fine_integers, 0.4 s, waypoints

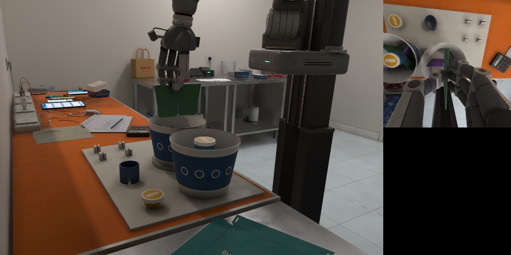R 536 177 269, 11 -7 -99, 22 -97 9, 0, tips 0 -12 175, 30 10 177, 0 9 178, -30 10 178. Base. Camera 759 1104 398, -28 -92 -27, -96 29 3
53617,17695,26935,30382,3393,1517,0,0,-1172,17524,3034,952,17748,0,935,17789,-3034,958,17766,0,0,0

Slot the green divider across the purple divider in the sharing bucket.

53257,17674,16862,30251,3059,1419,0,0,188,16905,3034,384,17515,0,199,17514,-3034,378,17524,-18,0,-1
